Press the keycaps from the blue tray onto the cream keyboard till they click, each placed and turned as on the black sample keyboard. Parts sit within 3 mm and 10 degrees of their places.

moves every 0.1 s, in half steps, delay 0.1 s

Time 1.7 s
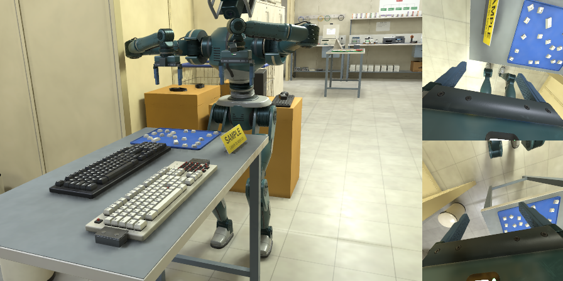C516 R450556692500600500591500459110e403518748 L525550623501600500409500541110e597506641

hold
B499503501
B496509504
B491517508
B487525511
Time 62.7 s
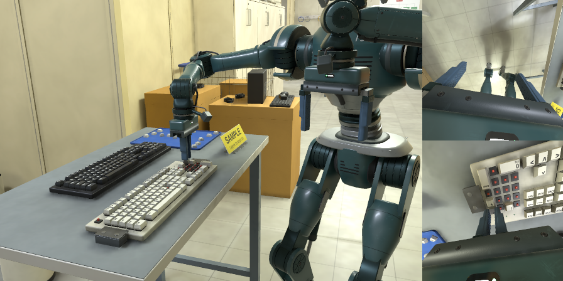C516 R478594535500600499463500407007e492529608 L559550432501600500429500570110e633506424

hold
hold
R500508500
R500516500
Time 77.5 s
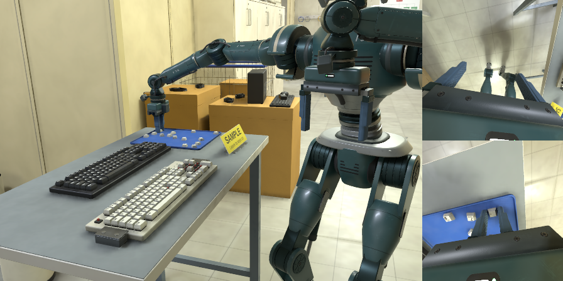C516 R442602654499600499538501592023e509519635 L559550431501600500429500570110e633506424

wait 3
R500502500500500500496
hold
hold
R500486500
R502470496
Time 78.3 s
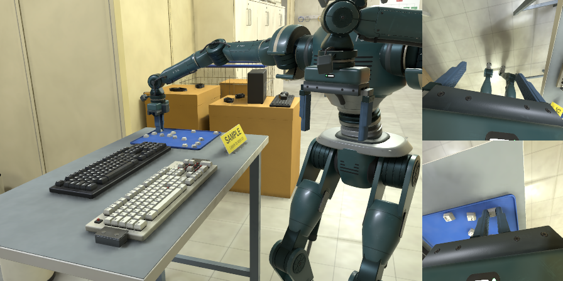C516 R442602653499600499538501592018e509518635 L559550431501600500429500570110e633506424

R506464479500500500500
R516466455e535480531
R526472426
R534474406
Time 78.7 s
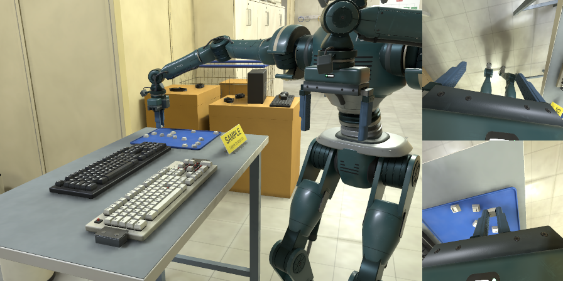C516 R444595647499600500538501592018e516514641 L559550431501600500429500570110e633506424

R540478391
R542482381
R544484377
R544486377
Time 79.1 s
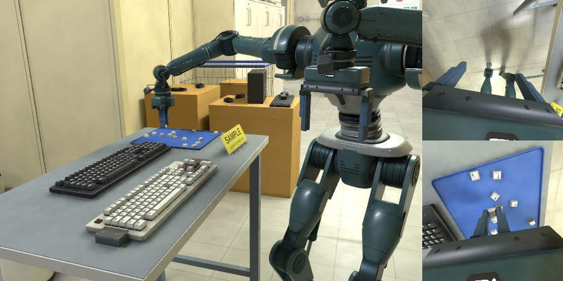C516 R451590627499600500538500592018e520510644 L559550432501600500429500570110e633506424

R544490377498498499500e496506498
R544492377
R544494377
R544496377
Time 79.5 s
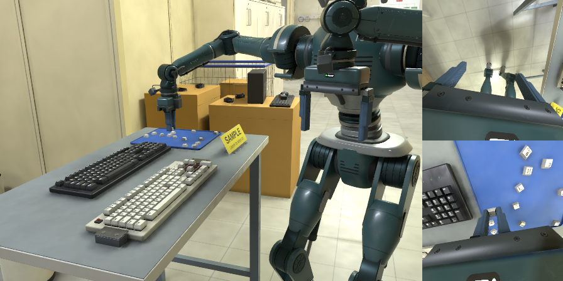C516 R461588602499600500537501593018e520510643 L559550432501600500429500570110e633506424

R544498377
R544500377
R543502379
R546504378
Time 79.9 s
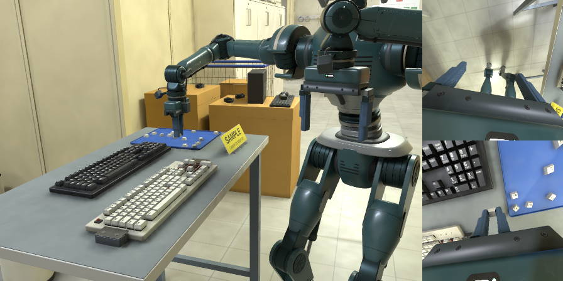C516 R470587576499600500537500593018e511515637 L559550432501600500429500570110e633506424

R546508378
R543510379
R540512387e449538414
R536514400498498499500
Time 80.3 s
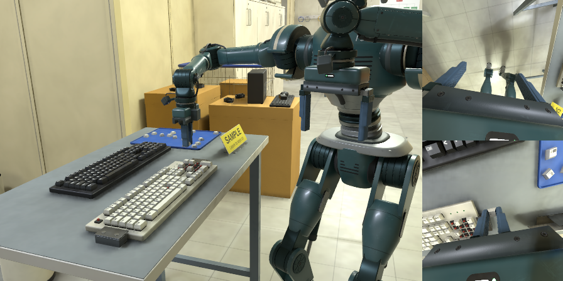C516 R480589551500600500537500593018e499524622 L559550432501600500429500570110e633506424

R528516421
R522518442
R513514464
R508510481
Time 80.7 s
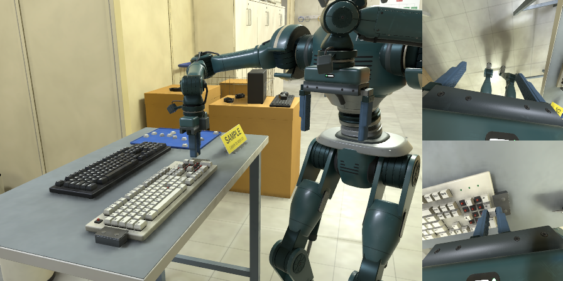C516 R486592533500600499537501593018e493530608 L559550432501600500429500570110e633505424

R503506493
hold
hold
hold
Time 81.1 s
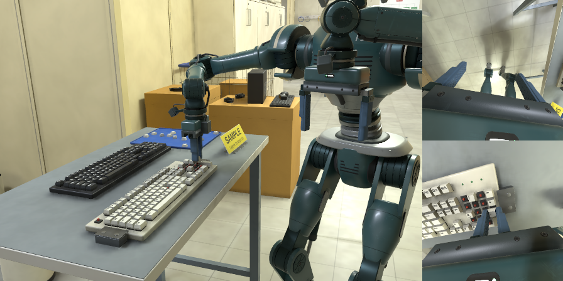C516 R487593531500600499537501593018e492531606 L559550432501600500429500570110e633505424

hold
R501506503
R501512503
R501514503
R500512500
R500508500
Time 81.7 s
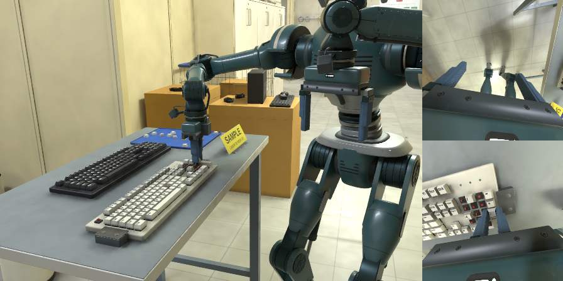C516 R487595531500600499537501593018e492532606 L559550432501600500429500570110e633505424

hold
hold
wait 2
R500502500500500500510
R500502500500500500504
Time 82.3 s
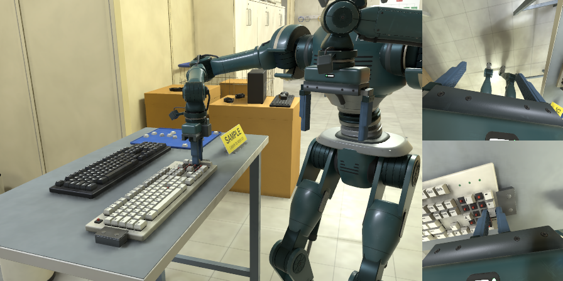C516 R487596531500600499537501593018e492532606 L559550432501600500429500570110e633505424

hold
hold
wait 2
R500492500
R500484500502500501479
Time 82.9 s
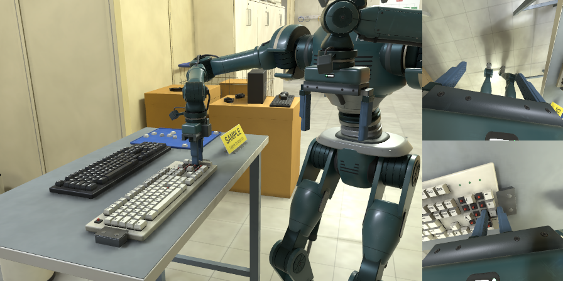C516 R487596531500600499537501593022e492532606 L559550432501600500429500570110e633506424

R498484499
hold
hold
hold
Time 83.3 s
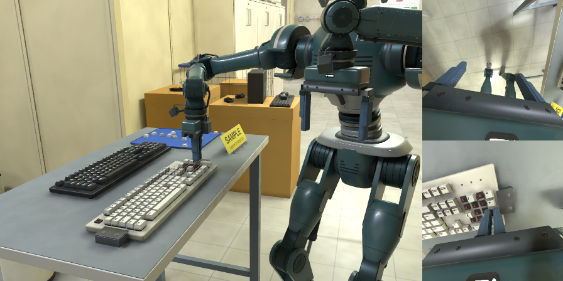C516 R487594531499600499537501593002e492531606 L559550432501600500429500570110e633505424

hold
R500502500
R500510500
R500518500
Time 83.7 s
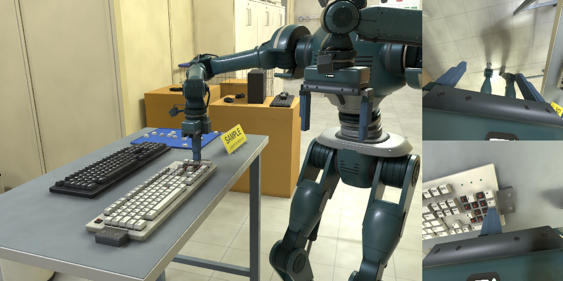C516 R487594531499600499537501593000e492531606 L559550432501600500429500570110e633505424

R500522500
R500532500
R502532501501500498500
hold
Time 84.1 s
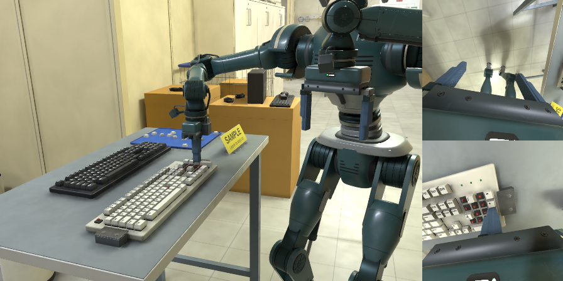C516 R487595531499600499537502593000e492532606 L560550432500600500429500570110e633505424

hold
hold
R502506501
R500482504501500498523
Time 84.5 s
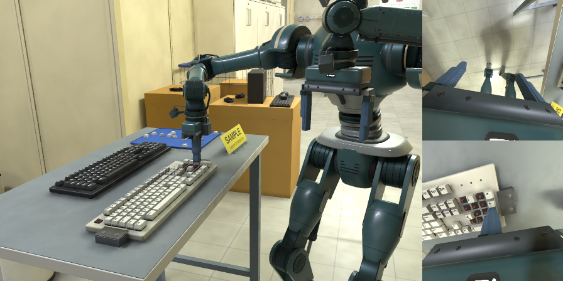C516 R487595531499600499537501593000e492532606 L560550432501600500428500570110e633506424

R498474525
R495474554500504500500
R493486586500506500500
R495492606498508499500
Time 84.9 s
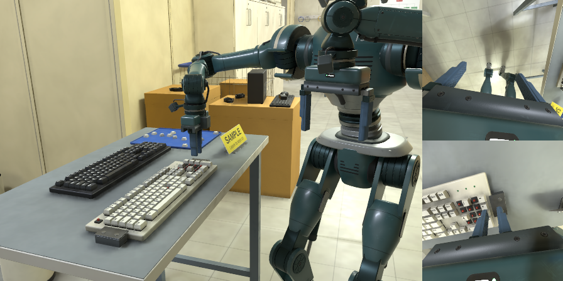C516 R486590541499600500539501592023e496527615 L559550431501600500429500570110e633505424

R502496622498508499500
R505496630500508500500
R510500634503508499500
R513502631501508498500e592440581
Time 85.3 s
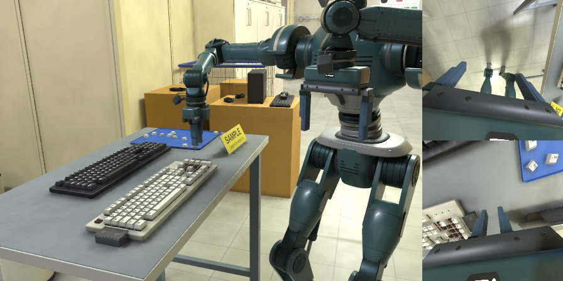C516 R486590565499600499543501590023e506518632 L559550432501600500429500570110e633505424

R517504632500508500500e599444569
R520504631500508500500e602442557
R524508631501508498500e597442542
R526510632502510501500e597452533
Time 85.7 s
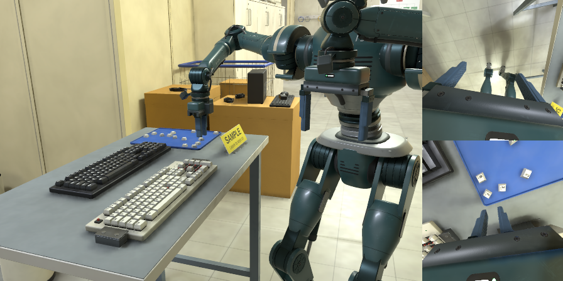C516 R491591596500600499549501587023e532502649 L559550432501600500429500570110e633506424

R529510629502510501500e593462525
R533512626500508500500
R534514618500508500500
R534514607
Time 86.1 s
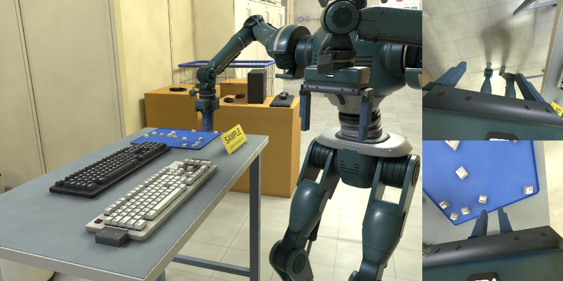C516 R496593619499600499554501584023e546497653 L559550432501600500429500570110e633506424

R531514584503506499500e548494504
R524514562
R515512537
R510508519500502500500
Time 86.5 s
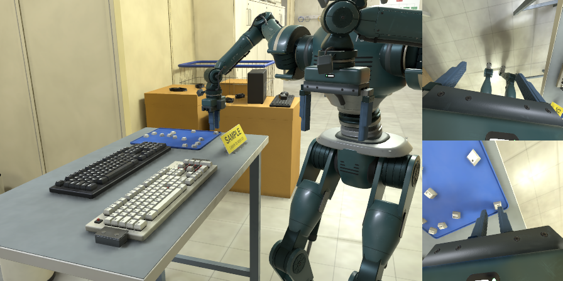C516 R502596635500600500557501582023e557494654 L559550432501600500428500570110e633506424

R503504508
R501500503
hold
hold
hold
